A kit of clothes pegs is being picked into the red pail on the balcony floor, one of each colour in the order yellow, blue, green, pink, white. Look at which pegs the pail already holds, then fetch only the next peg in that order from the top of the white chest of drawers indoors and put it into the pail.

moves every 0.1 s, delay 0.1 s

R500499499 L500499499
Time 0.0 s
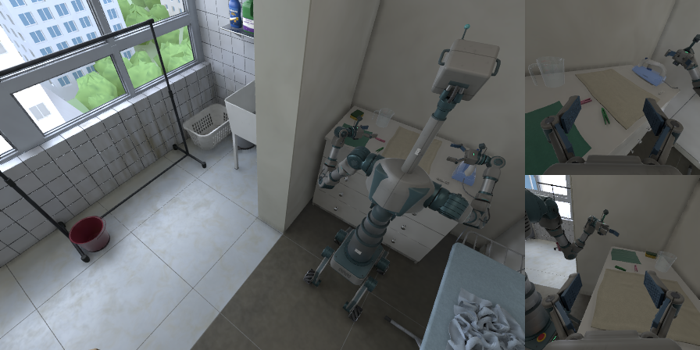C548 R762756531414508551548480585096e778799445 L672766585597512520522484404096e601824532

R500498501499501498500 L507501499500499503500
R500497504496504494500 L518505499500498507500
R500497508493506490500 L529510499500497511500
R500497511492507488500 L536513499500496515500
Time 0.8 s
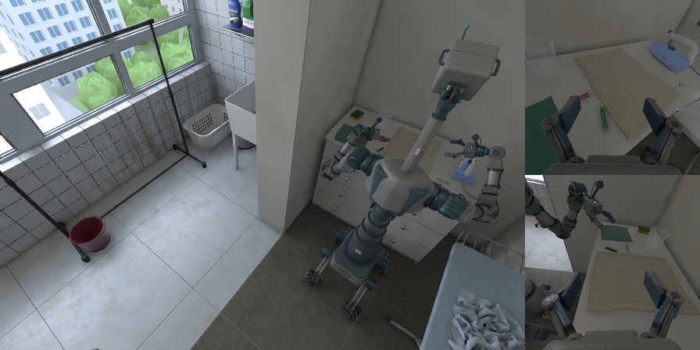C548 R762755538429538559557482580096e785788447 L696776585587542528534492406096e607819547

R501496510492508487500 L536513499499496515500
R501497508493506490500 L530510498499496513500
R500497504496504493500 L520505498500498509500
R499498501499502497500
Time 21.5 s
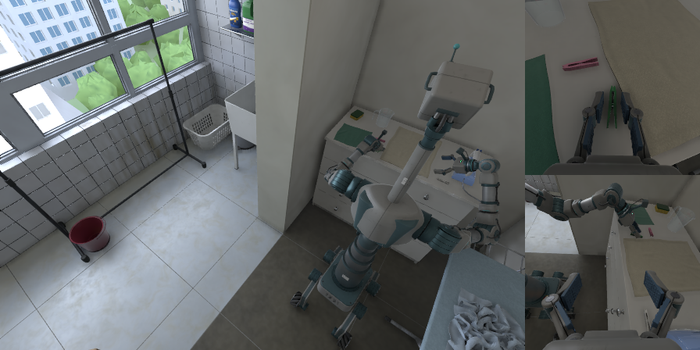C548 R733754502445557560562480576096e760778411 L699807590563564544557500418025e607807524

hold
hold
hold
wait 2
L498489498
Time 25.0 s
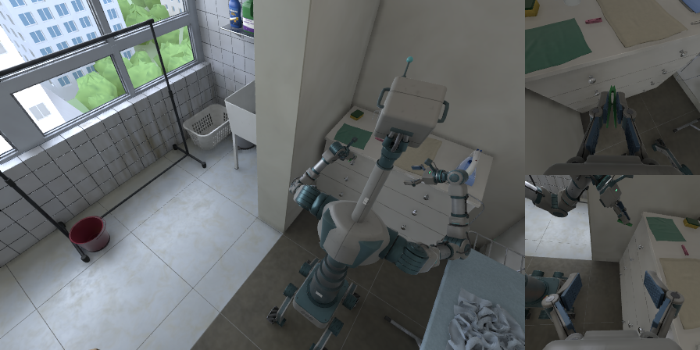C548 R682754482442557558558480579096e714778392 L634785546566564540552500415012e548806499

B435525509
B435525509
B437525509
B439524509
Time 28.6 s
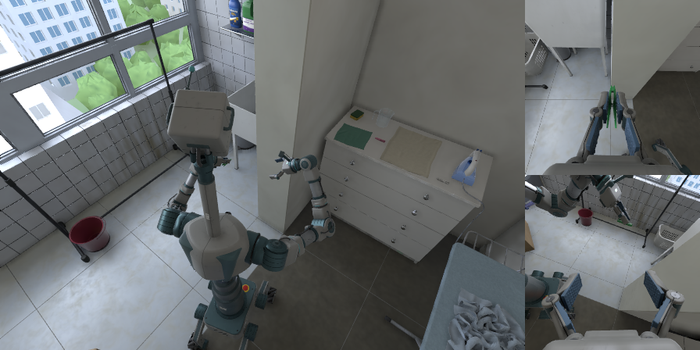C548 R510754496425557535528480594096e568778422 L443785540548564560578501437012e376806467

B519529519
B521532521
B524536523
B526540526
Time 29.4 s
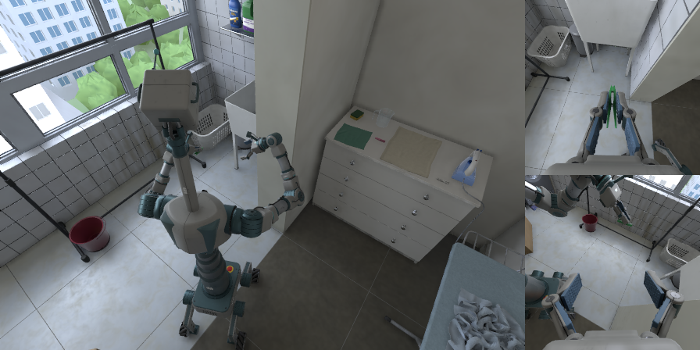C548 R466754532421557524515480597096e535778468 L393785566539564566586500449012e339806484

B534554534
B535556536
B536558537
B537560538
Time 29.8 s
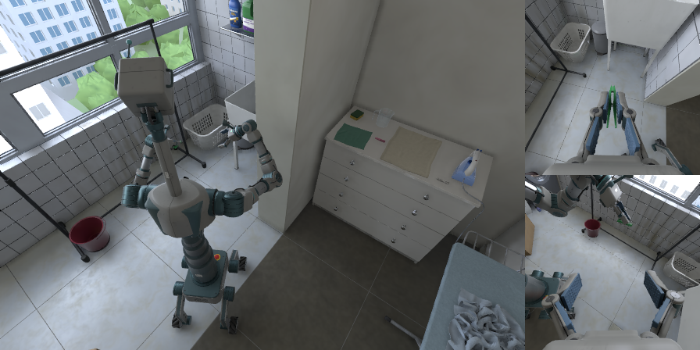C548 R432754555419557515504480598096e507778498 L355785581532564570591500458012e310806493

B537561538
B538561539
B538562539
B538562539
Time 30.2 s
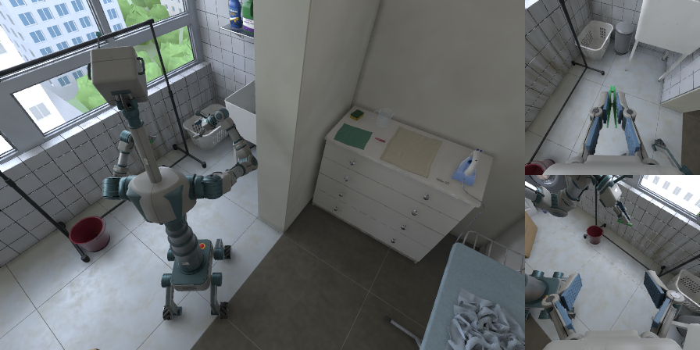C548 R390754576418557505492480598096e472778528 L311785593524564573595500469012e277806500

B538561539
B538561539
B537561538
B536560537
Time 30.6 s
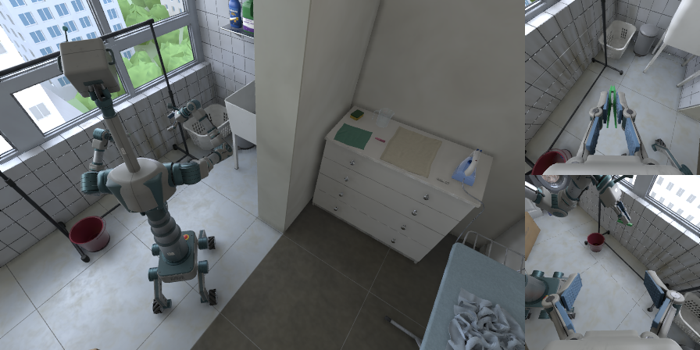C548 R346754592418557496481480596096e433778554 L266785599515564575598500481012e243806503

B536558537
B535555536
B533553534
B531551532
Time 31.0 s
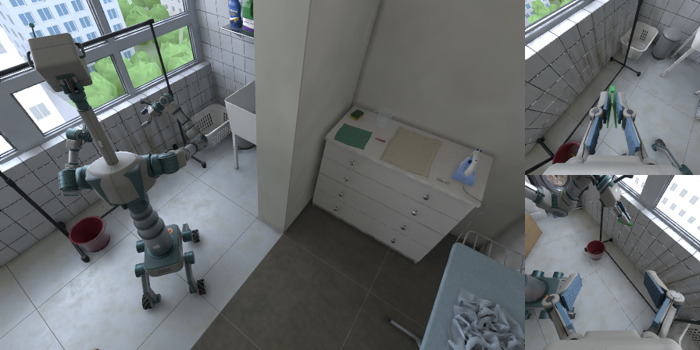C548 R302754601419557486470480593096e394778574 L222785599506564576600500492012e211806502

B530547530
B528544528
B526541526
B524538524
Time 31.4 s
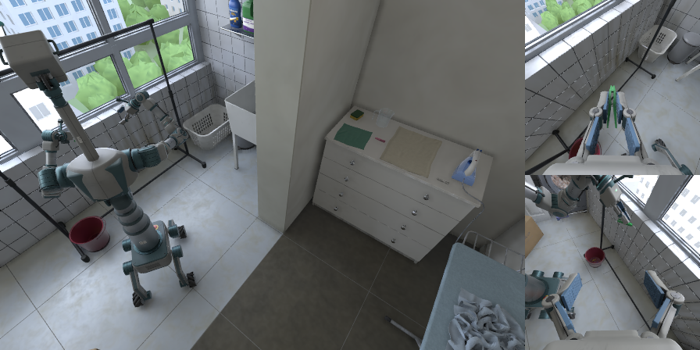C548 R265754606421557479461480590096e359778588 L186786596499564577600499502012e184806498

B522535522
B519530520
B517527517
B515523514
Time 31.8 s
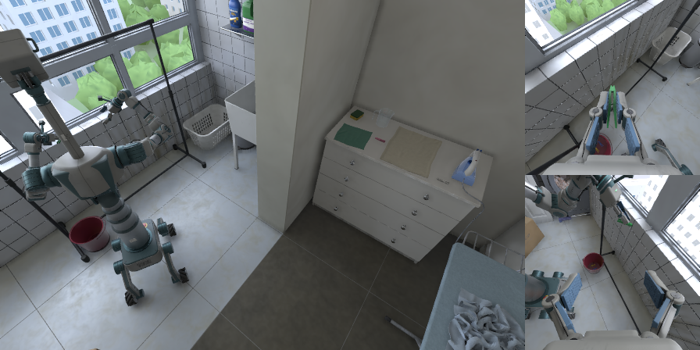C548 R239754607423557473455480587096e334778595 L160786592494564576600499509012e165806494

B512518512
B508513509
B506509506
B503505503
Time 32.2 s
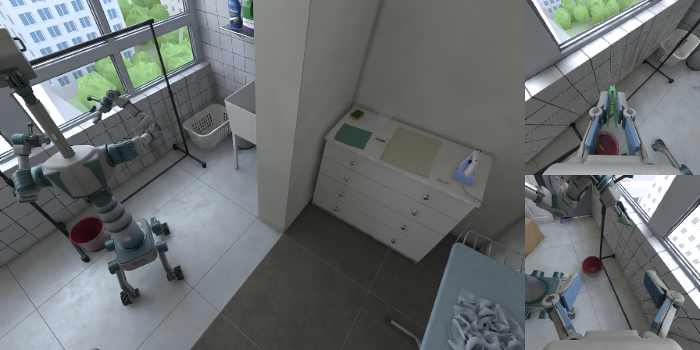C548 R224754606424557470452480585096e320778598 L146786588491564576599499512012e155806491

hold
hold
hold
hold
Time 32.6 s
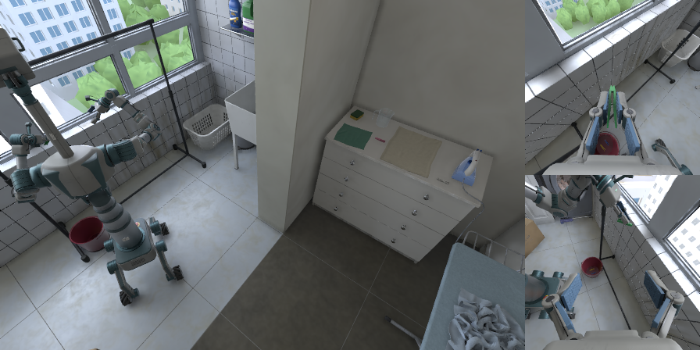C548 R223754606424557470451480585096e318778599 L144785588490564576599500513012e153806490

hold
hold
hold
hold
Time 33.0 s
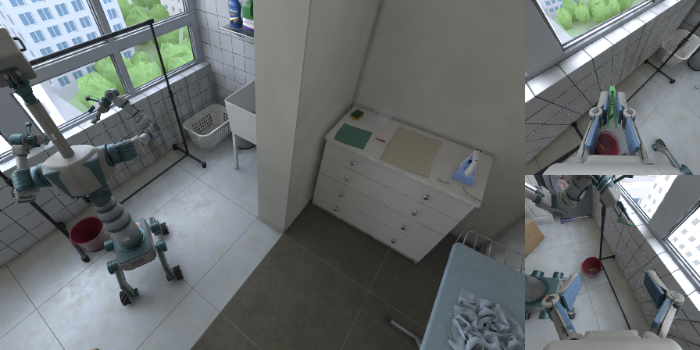C548 R222754606424557470451480585096e317778599 L144785588490564576599500513012e153806490

R501500499 L501500499
R501503499e499504501 L501503499e495501498
R500508499e499509502 L501507499e491503496
R500512500e498514502 L500512500e490507496
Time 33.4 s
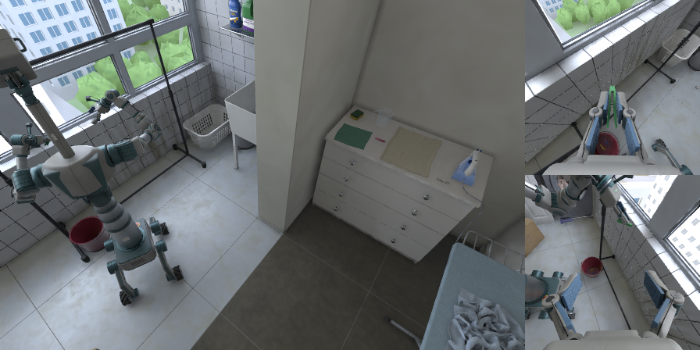C548 R223756606424557470451480585096e318779599 L144787588490564576599500513012e152806489

R501516500e499518503 L500516500e491512497
R501520500e499521503 L500519499e491516498
R500523499499500500500e499524503 L501522499e492518497
R500525499e500525502 L501526500500500500500e493519496
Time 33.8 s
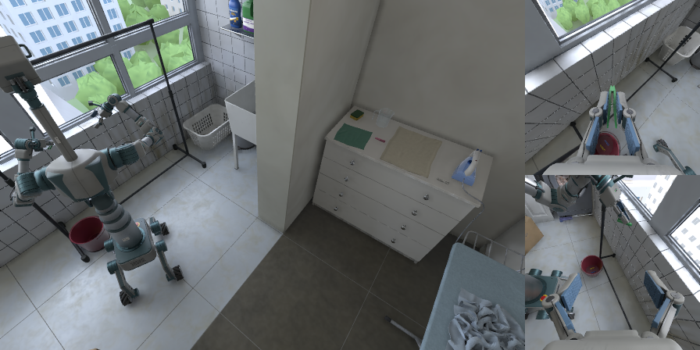C548 R222765607424557470452480585096e318787600 L144796588490564576599500513012e148812487

R501523499e500524503 L501524499e494519498
R501520500e499523504 L500520499e494519500
R501519499e498522504 L501519499e495519502
R501520499e498523504 L501520500e495519502
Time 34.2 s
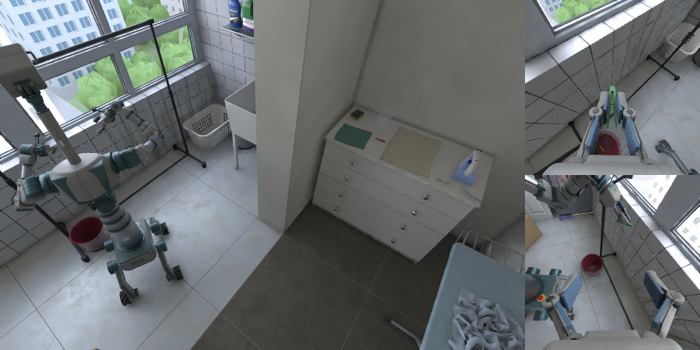C548 R222776607424557470452481585096e319797601 L144807588490565576599500513012e145820485

R501520500e498523504 L500520499499500500500e495519502
R501519500e498522505 L501519499e495519502
R501517499e497521506 L501517499e495519503
R500518499e497522506 L501518499e495520502
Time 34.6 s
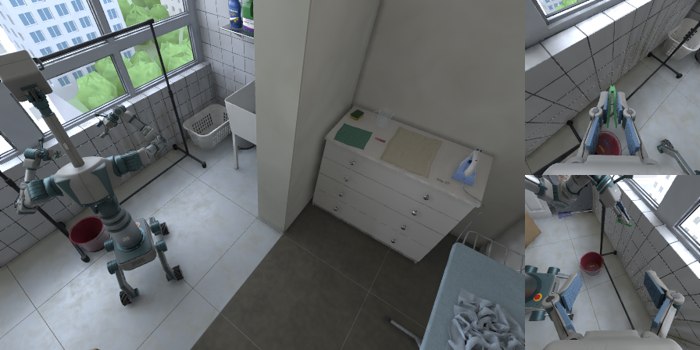C548 R222785607424557470452481585096e319808603 L144817588490565575599500513012e143829485

R500521499e498523505 L500521499e496521501
R501520499e498522505 L500519500e496521502
R501517499499500500500e498521506 L501517500e495520503
R501518499e497522506 L501518499e495520502
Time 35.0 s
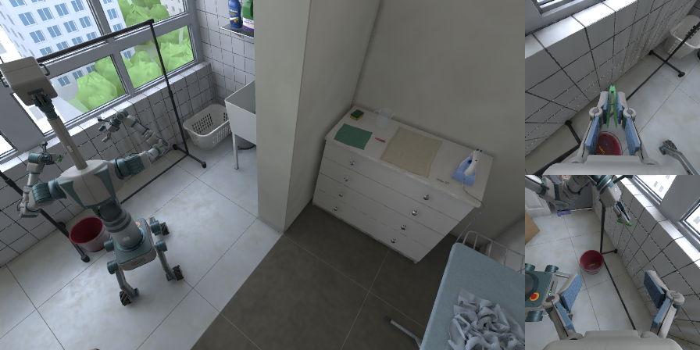C548 R222794607424557470452481585096e319818605 L144826588490565575599500513012e141838485

R501520499e498523505 L501520499e496521501
R501518499e498522506 L500518499e496520502
R501518499e498522506 L501518499e495520503
R500518500e498522507 L501518500e495520503
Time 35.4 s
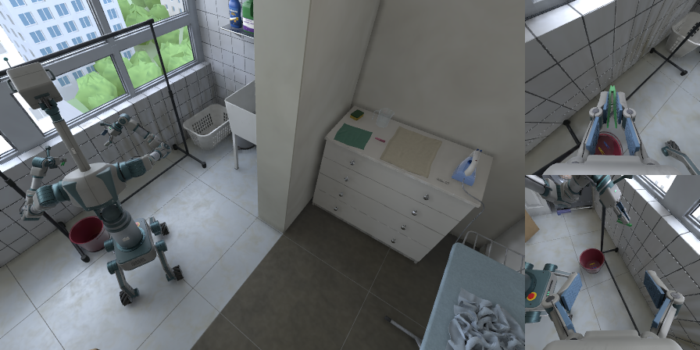C548 R222803607424557469452482586096e318827608 L144835588490565575599500513012e138847486

R500518499e497522507 L500518500e495521503
R501518499e498522507 L500518499e495521503
R501519499e499523506 L501519499e495521502
R501518499e498522506 L501518499e495520502
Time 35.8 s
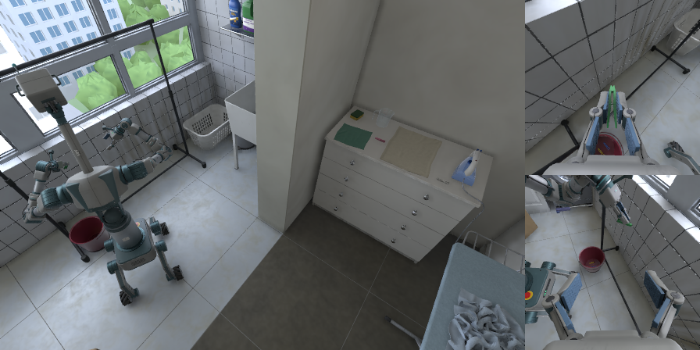C548 R222812607424557469452482586096e318837611 L144844588490566575599499513012e136856486

R501517499501500500500e498521507 L501516499e495520503
R501516498e499520507 L501516499e495520503
R501515499e499519507 L500514500501500500500e494518503
R501512499e498518508 L500511500e493517504
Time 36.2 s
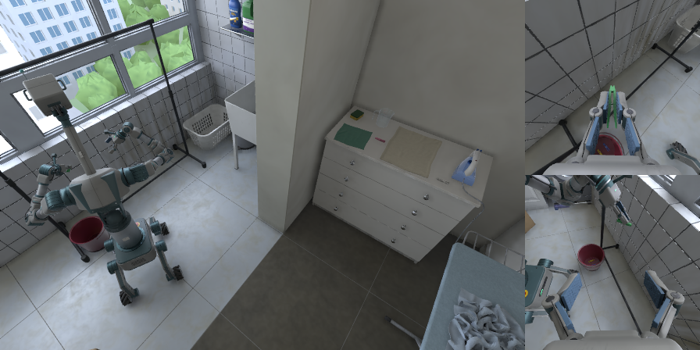C548 R222821607424558470452481585096e318846614 L144852588490565575599499513012e133865487

R501507498e498513507 L501507499e494513505
R501502498501499501500e500507504 L501502499501500500500e496507503
R502498498 L501498499e498501500
hold
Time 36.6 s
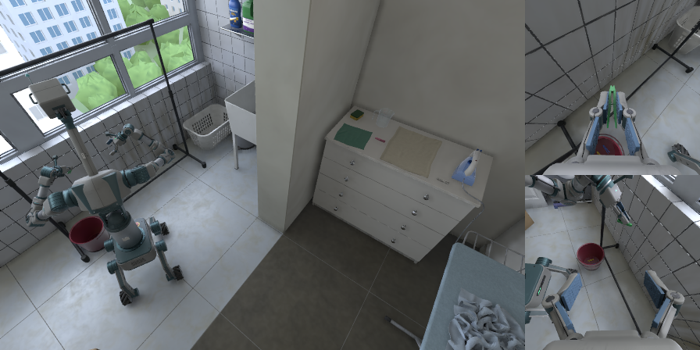C548 R223824606424557470451480585096e318851617 L144855588490564576599499513012e130870488

hold
hold
hold
L500511492499500500500
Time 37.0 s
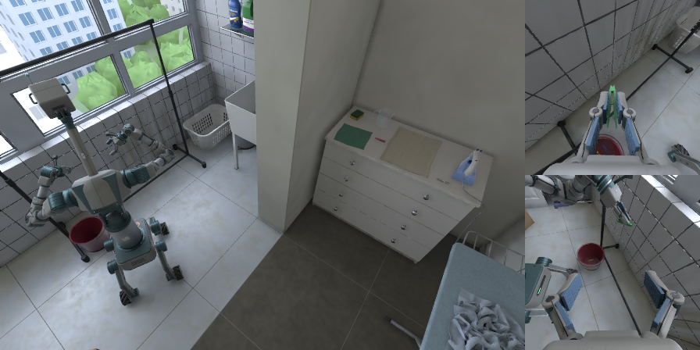C548 R223824606424557470451480585096e318851617 L144855588490564576599499513012e130869488

L499525484497499500500
R500499499 L498536478495499500500
L498541475494499499500
L498544474494498499500
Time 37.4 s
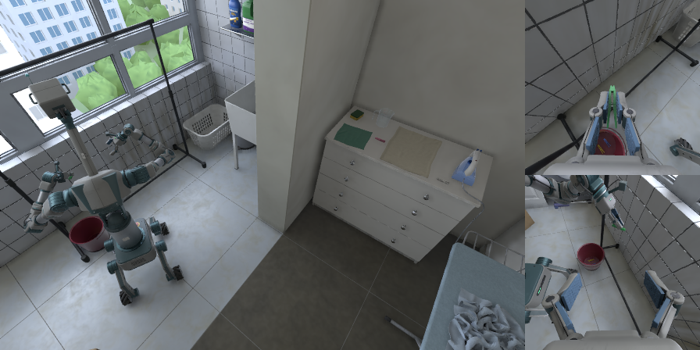C548 R223824606424557470451480585096e318851617 L144867581490568573599499514012e132871478

L498544474494498499500
L497543474494499499500
L498544474494499499500
L498543474494498500500
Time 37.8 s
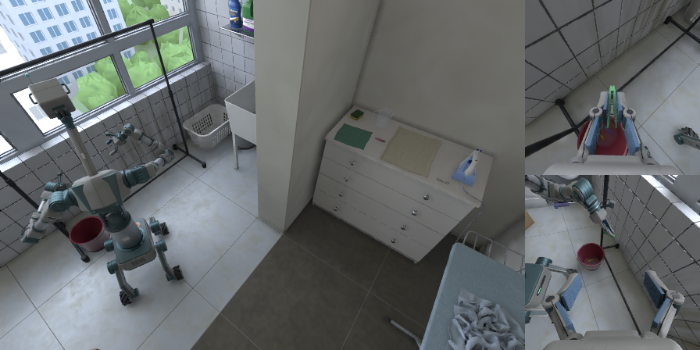C548 R223824606424557470451480585096e318851617 L142887569490574566599499516012e137873460

L498543474494498500500
L498544474494498499500
L498543474494498499500
L498542474494499499500
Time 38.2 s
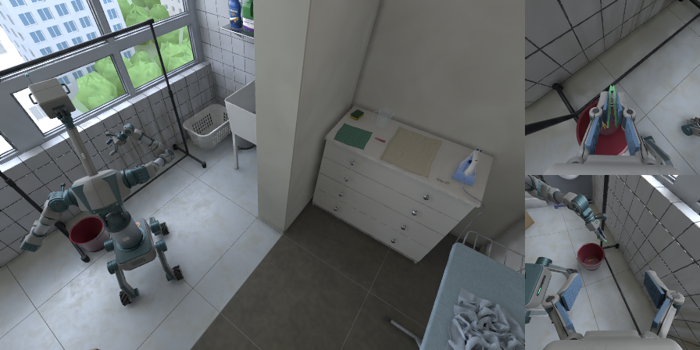C548 R223824606424557470451480585096e318851617 L141907558489580559598499519012e144872447

L498543474494499499500
L498543473494498499500
L498543473494498499500
L498543474494499500500
